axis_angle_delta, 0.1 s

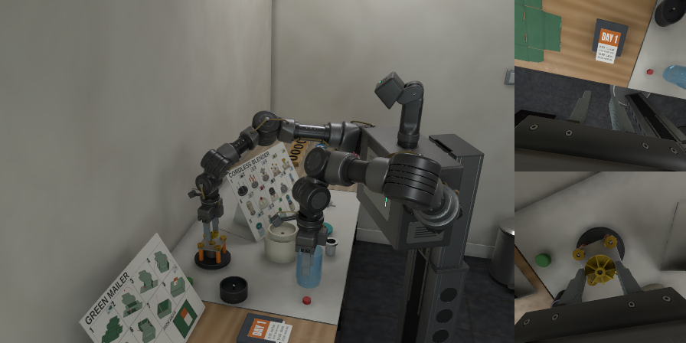R 654 -222 123, 0 0 -100, -52 -85 0, 53. L 441 311 322, 0 0 -100, -44 -90 0, 34. Base. Camera 748 1369 1092, -15 -90 -42, -99 16 0

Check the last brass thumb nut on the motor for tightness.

right position: 0.0 0.0 -0.3; gripper: 4.8
left position: 0.0 0.0 0.0
base: 0.0 0.0 0.0
